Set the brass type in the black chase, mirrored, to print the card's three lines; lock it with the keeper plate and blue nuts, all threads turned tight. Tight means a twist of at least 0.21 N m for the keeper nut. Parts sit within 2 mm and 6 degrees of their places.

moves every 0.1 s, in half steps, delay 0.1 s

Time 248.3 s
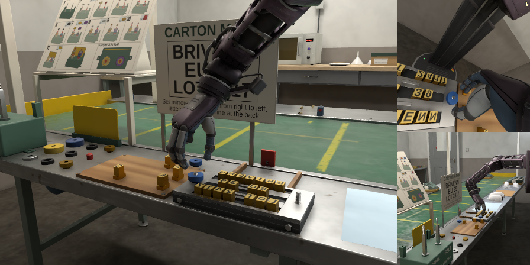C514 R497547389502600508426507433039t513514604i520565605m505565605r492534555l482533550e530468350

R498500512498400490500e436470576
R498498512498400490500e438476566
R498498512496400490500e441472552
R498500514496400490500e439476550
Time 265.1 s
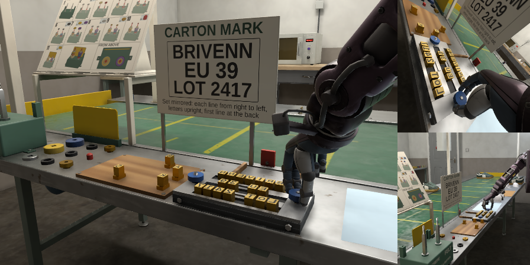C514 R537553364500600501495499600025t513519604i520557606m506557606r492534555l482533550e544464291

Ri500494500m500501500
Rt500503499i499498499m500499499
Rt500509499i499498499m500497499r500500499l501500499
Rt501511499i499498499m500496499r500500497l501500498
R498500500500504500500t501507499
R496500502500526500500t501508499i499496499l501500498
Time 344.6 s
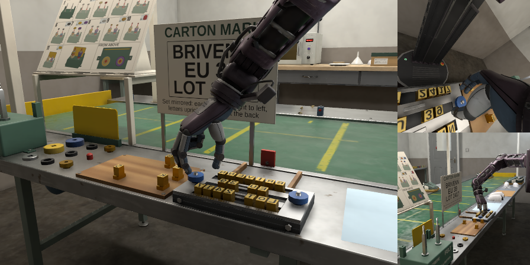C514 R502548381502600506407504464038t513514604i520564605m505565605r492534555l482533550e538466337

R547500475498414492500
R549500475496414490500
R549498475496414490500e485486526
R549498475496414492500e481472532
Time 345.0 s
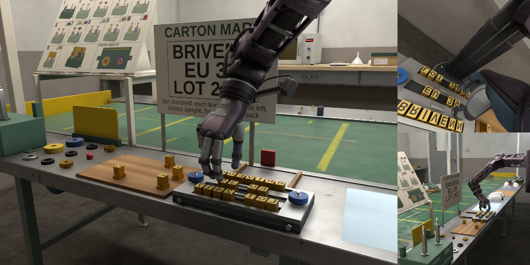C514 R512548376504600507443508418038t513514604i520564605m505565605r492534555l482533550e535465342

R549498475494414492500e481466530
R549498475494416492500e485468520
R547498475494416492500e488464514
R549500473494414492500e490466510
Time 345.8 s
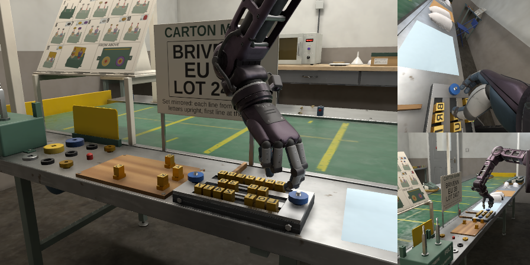C514 R532548367506600505551502414038t513514604i520564605m505565605r492534555l482533550e532454346

R526504485496452498500e519510468
R514514492492474504500e512516482
R504526498490490508500
R500530502494498508500
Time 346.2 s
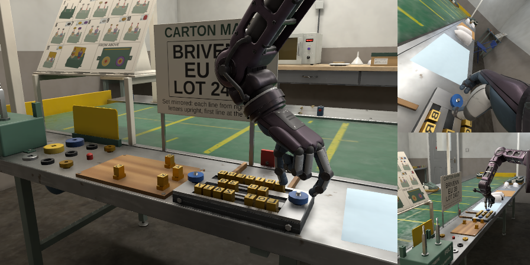C514 R537550364503600502574499433038t513514604i520564605m505565605r492534555l482533550e536455340

R498526502
R498514500
hold
hold
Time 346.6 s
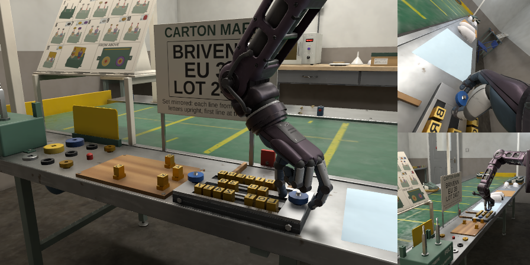C514 R537554364500600500575500434038t513514604i520564605m505565605r492534555l482533550e535460341

Rt500505500i500495500m500495500
hold
R498498500498500500500t500505500i500495500m500495500
Rt500504500i500495500m500495500
Rt500504500i500495500m500495500
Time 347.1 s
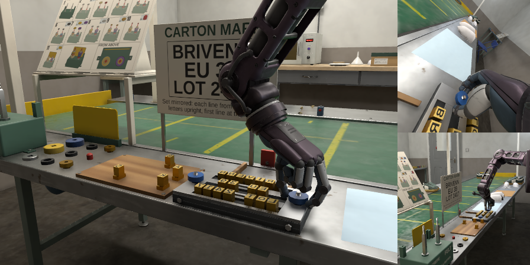C514 R537554364500600499575500434029t513519604i520559605m505560605r492534555l482533550e535460341

Rt500504500i500495500m501500500
Rt500502500i500499500
Rt501511497i499494498m500493497r500500499
R498500500t502521493i498489496m499487495r500500497l500500498
Rt502521493i498488496m499487495l501500498
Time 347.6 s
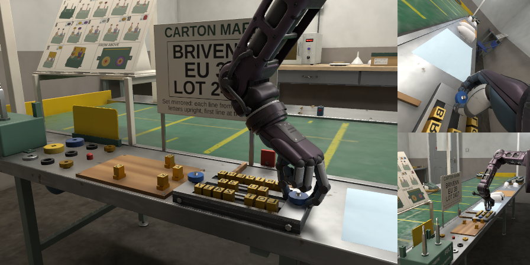C514 R537554364500600499575499434023t513522604i520556605m505558605r492534554l482533549e535460341

R498498500500502500500i498488497m499487496
R498498498500512500500t503522493r500500498l501500498
R498498498500522500500t503524491i498486496m500486495r500500498
R498500498500526500500t504527489i498485495m500486494r500500498l500500498
R498500498500526500500t505529488i498484494m500485494r500500498l500500498
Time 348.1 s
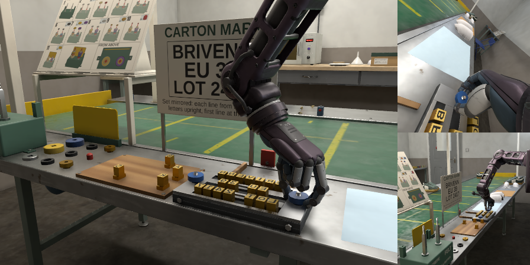C514 R537554364500600499568500427022t511522604i520556605m504557605r492534551l483533547e535461341

R498498498500526500500r500500498
R498498498500528500500t507529488r500500498l500500498
R498498498500528498500l500501498
R498498498500526498500
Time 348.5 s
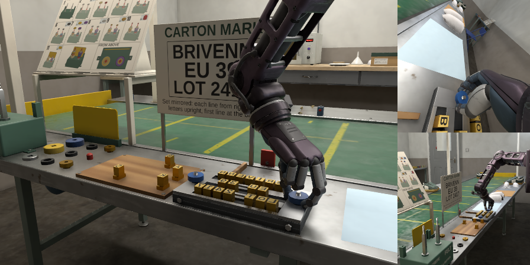C514 R537554364500600499553500415021t509522604i521554605m504557605r492533549l482533544e536462341

R498498498500526500500t510529488i497486495r499501499
R494498496500526502500
R494498496500518500500
Rt503527488i497489496r500501499l500501500
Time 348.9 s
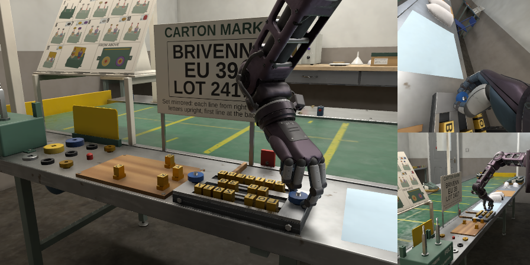C514 R538554364500600500537500407018t514524604i521552604m505557605r492534548l482534543e536463341

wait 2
Rt502515495i499494498m500492497
Rt501500500i501500500m500499500r500499500l500499500
Rt500498500i501502500m500502500
Rt500496500i500504500m500504500
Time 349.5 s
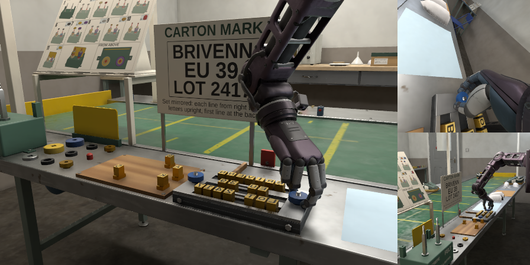C514 R537554364500600499536499407021t514522604i521553605m505558605r492535547l482534543e536463341

Rt499494500i500508500m500508500r500500502l500500501
Rt498493500i499509500m500505500r500499503l500500501
Rt498496500m500502500r500500506l501499504
Ri499503500
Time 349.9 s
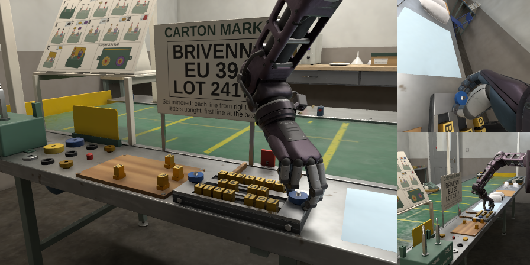C514 R537554364500600499536499407035t514515604i521562605m505564605r492533550l482534544e536463341

Rr500500503
Rr500500502
Rr500500502l500500501
hold
Rl500500501
Rl500500502
R496500500
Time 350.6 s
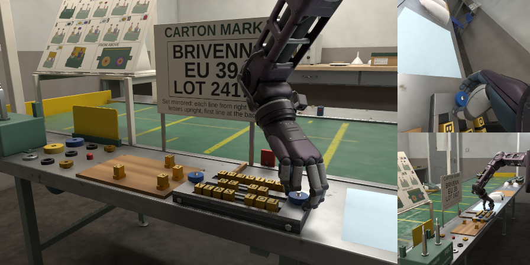C514 R537554364500600499536499407036t513515604i520563605m505563605r492534555l482533549e536463341

R494500498
hold
Rm501500500
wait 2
Rt500505500i499496500m500495500
hold
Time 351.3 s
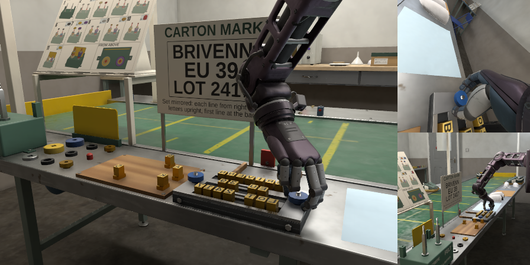C514 R536554363500600499536499407036t513515604i520563605m506563605r492534555l482533550e536463341

hold
Rt500504500i500497500m500495500
Ri500497500m500495500
Rt500503500m500495500
Rt500499501i500497501m500501500
Rt500499500i500497500
Ri500498500
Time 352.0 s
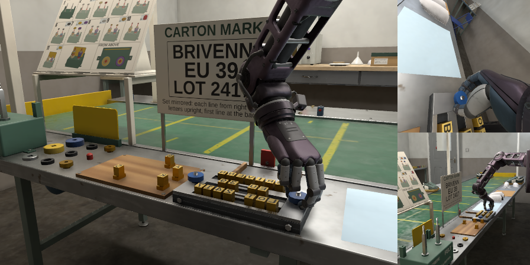C514 R537554363500600499536499407026t513519605i520557606m506558606r492534555l482533550e536463341

Rt501517496i499493498m499490497r500500499l500500499
Rt503532488i498486495m499483493r500500497l500500498
Rt504535485i498483494m499482492l501500498
R498500500500504500500t504532486i498484494l501501498
R498498498500514500500t503529488i498486495m499484493r500500498l501501498
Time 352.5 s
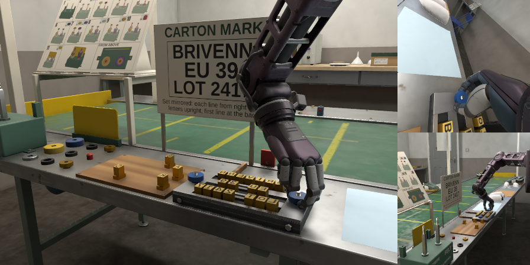C514 R537554364500600499536500407021t513522604i520555605m505556605r492534553l482533548e536463341

R498498498500520500500r500500498
R496500498500524500500t504533485i498484495m500482492r500500498l500500498
R496500498500524500500t506537481i497483493m500480490r500500498l500500498e498502504
R496498498500524500500t508540478i497481492m499477489r500500498
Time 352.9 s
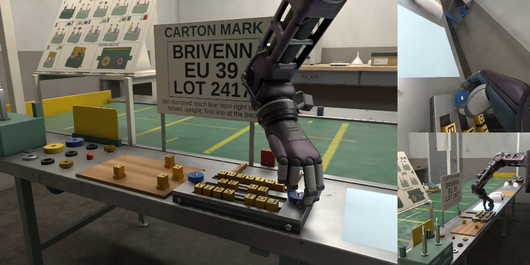C514 R537554364500600500525500403021t510522604i520555605m505556605r492534551l483534546e536464340

R496500500500518500500r500500498l500500498
R494498500500510500500t510540478r500501498
Rt511540478l500501499
hold
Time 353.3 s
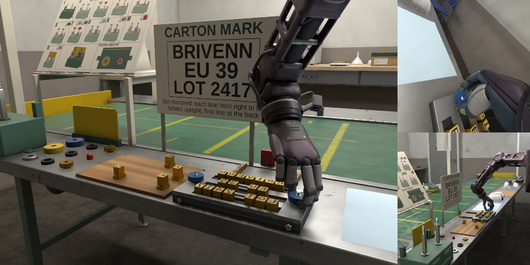C514 R537554364500600499513499401020t509523604i521554605m508556605r492534548l482534544e536464341

hold
R496500498500508500500t512540478m496477488r499501499l500501499
R496500498500516500500
R494500498500520500500
R496498498500520500500t513540477m501479489r500501499e500498502
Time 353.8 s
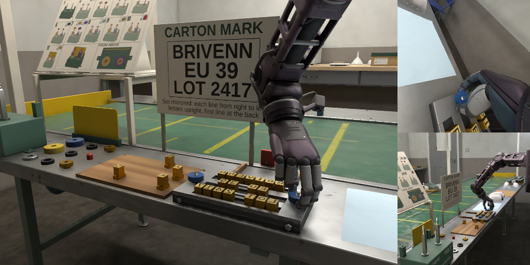C514 R537555364500600499506499400018t509523604i522554605m502554605r491535547l482535543e536465341

R496498498500514500500
hold
Rt514539477i495480491
hold
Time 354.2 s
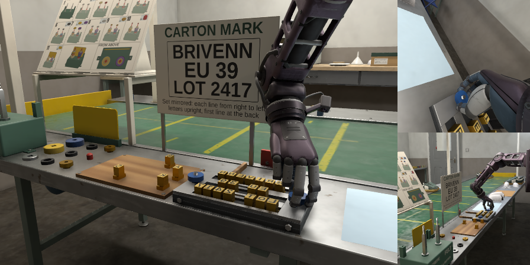C514 R537555364500600499499499400017t509524604i523554605m500553604r492536547l482535542e536465341

hold
R496498496500510500500
R496498496500516500500i494479490
R496498496500520500500
R496498496500520500500
R496498498500516500500
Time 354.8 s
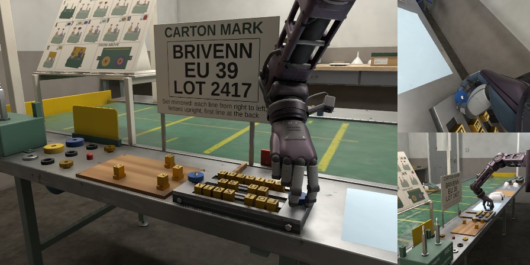C514 R537555364500600500490500401017t509524604i522554604m500553604r492536547l482535542e536465340

hold
Rt515539477i495478490
hold
hold
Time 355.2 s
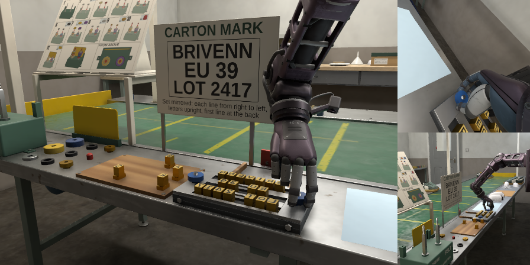C514 R536555364499600500485499401018t510523604i516556605m500552604r492536547l482535542e536466340

Rt506523492i504485496m503490496
Rt496501500i506497500m499503501
Rt496499500i506501501m498505501
Rt497497499i503503500m498506500
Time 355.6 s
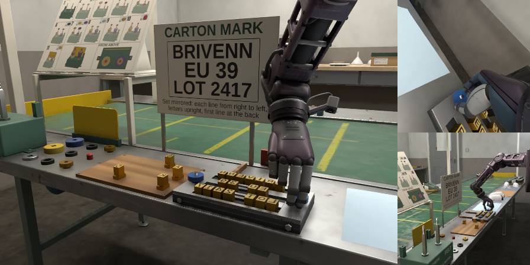C514 R536554364499600500485499401021t511521604i517557605m501552604r492536547l482535542e536466340

Rt500492499i502509500m499510500r500500501l500499501
Rt502492500i501510500m502508501r500498505l500498504
Rt503495500i501506500m504505501r500499504l500499503
Rt502500501i501500500r500498504l501498503
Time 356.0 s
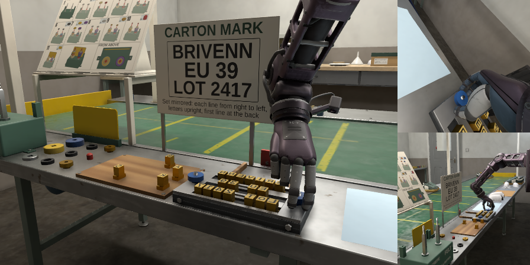C514 R537554363499600500484499401037t510514604i520566605m500562605r492535549l482534545e536466340

Ri500497500m502501500r500499504l501499503
Rt501502500i500497500m503501500r500499504l500499503
Rt501501500r500501503
Rt501501500r500500502l500500501
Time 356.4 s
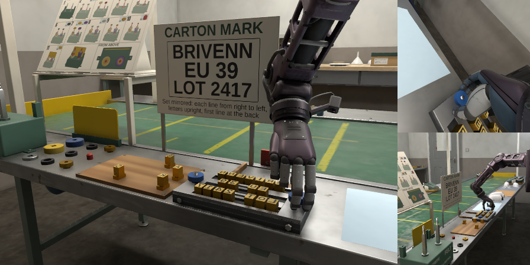C514 R537554364500600500484500401036t512515604i520564605m504563605r492533554l482532548e536466340

Rr500500501l501500501
R498498498t501499500i500501500m500501500l501500501
R498488498500500498500t501498500
R498478498502500496500
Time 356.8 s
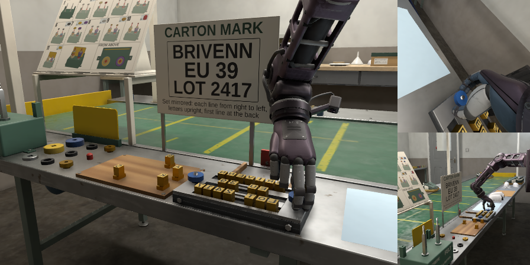C514 R537554363500600500484500401037t513515604i520564605m506564605r492534555l482532549e536465340

R496468498506500492500t500499500e504464488
R492464500510502490500e504458486
R474474511508508492500
R451488527504516498500
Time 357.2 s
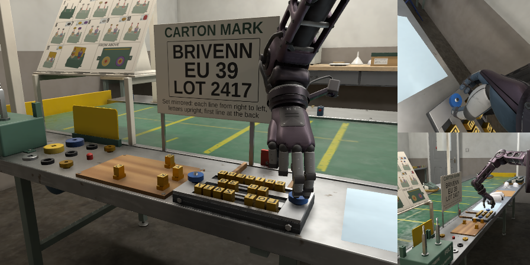C514 R535548364506600505482506402038t513514604i520564605m506564605r492534555l482532550e537458338

R427498540502522502500
R413500550504528504500
R405500554504532504500
R403500553504532506500
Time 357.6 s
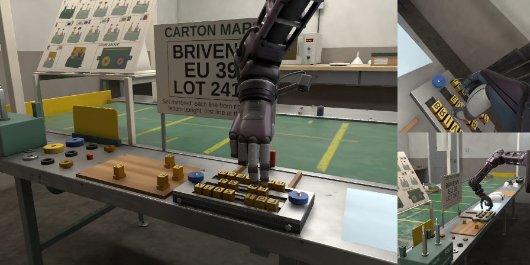C514 R519548374505600506464507407038t513514604i520564605m506564605r492534555l482532550e533460345

R403500553504532506500
R407498552502532506500e469510543
R423500544502526504500
R443504533500520504500
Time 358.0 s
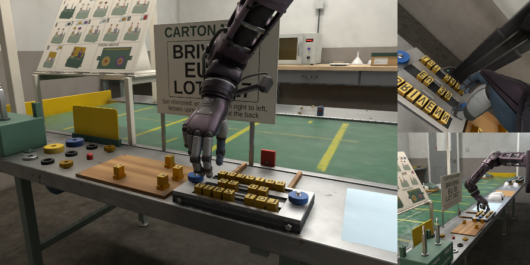C514 R500548384503600507445507417038t513514604i520564605m506564605r492534555l482532550e527462354

R468516517494510506500
R488526506488504506500
R498530502490500504500
R500526500
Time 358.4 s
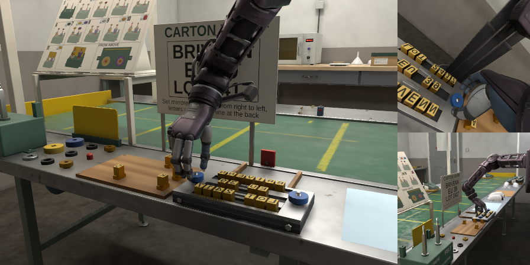C514 R496552386500600500441500419038t513514604i520564605m506564605r492534555l482532550e523468358

R498516498
R498504498500500500500
hold
Rm500501500
hold
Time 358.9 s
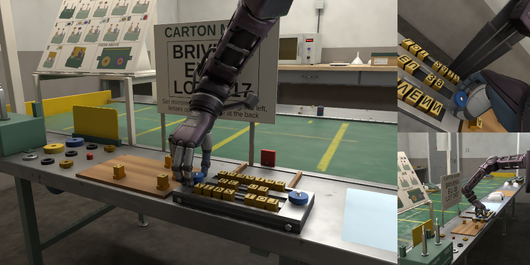C514 R497554386500600500441500419038t513514604i520564605m506565605r492534555l482532550e523470358

R498500500t500505500i500495500m500495500
Rm500495500
Rt500505500i500495500m500495500
Rt500505500i500495500m500495500
Ri500495500m500495500
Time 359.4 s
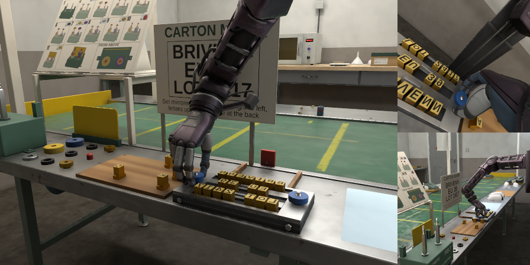C514 R497554386500600500441500419029t513518605i520559605m506560605r492534555l482532550e523470358

Rt500504500i500495500m500495500
Rt499500500i500497500m499500500
Rt501517496i499493498m499493497r500500499
Rt503533487i498485495m499485493r500500498l500500498
Rt506543477i497479491m499480490
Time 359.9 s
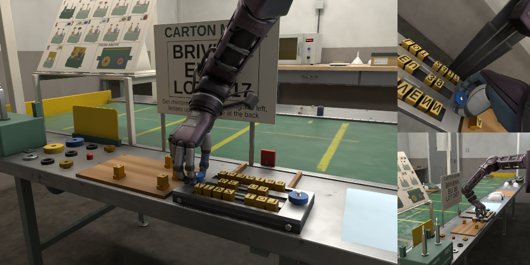C514 R497554386500600500441500419022t513521604i520555605m505555605r492534555l482532549e523470358

R496500500500504500500t506541478r500500497l501500498
R496500498500514500500t506541477i496477490m500480490l501500498
R498498498500520500500i495476489m503484492r500500498
R498498498500522500500i495476490r500500498l500500498
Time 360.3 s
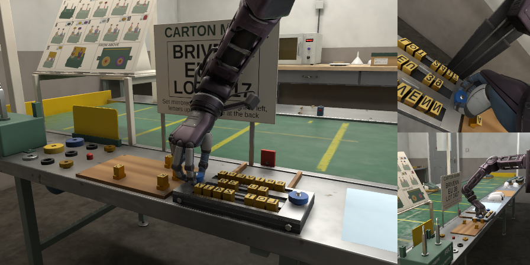C514 R496554387499600500435500424019t513522604i520555605m505553604r492534552l483533547e524470357

R500500496500522500500
R496500498500524500500m503483491r500500498l500500498
R496500500500520500500
R496498500t510541477i498477490m504482491r500500498l500501499
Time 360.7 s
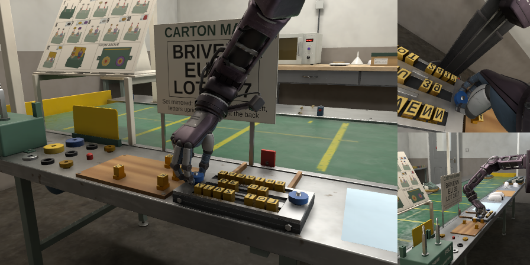C514 R497554386499600500425499433019t508522604i519554605m502553604r492533550l482533545e526470355

hold
hold
R496498500500508500500
R496498500500516500500t512541477r500501499l500501499
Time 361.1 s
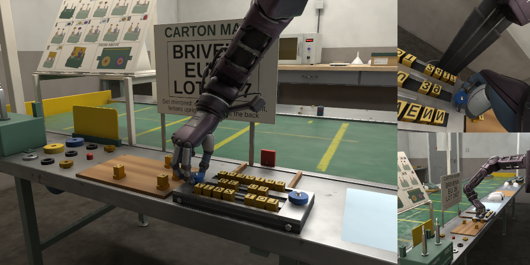C514 R497554386499600500423499436018t508523604i519554605m499552604r492533549l482533544e527470354

R496498500500522500500
R496498498500520500500i497476489m505485492
R496498498500512500500
Ri496475488r499501499l500501499
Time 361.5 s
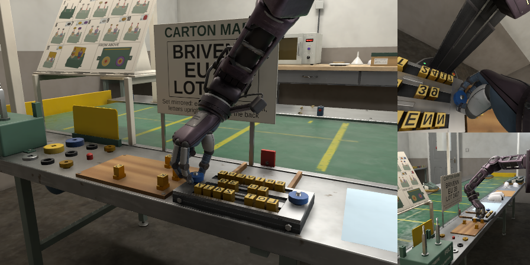C514 R496554387499600500416499446015t507524603i524553605m505550604r492534548l482534543e528470352

R502500492500502498500t513539478i492475488m500486493
hold
Rt514539477m498488494r500501500
hold
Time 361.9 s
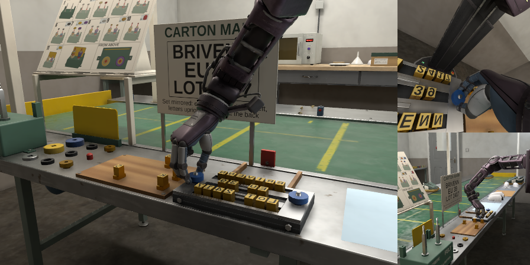C514 R495554387499600500415500447015t507524603i522554605m507550603r491535547l482535542e528470352

Rt508522492i496486495m498494497
Rt500499500i500499500m501500500r500499500
R504500490t500498500i500502500m502502500
Rt501496500i500504500m502503500
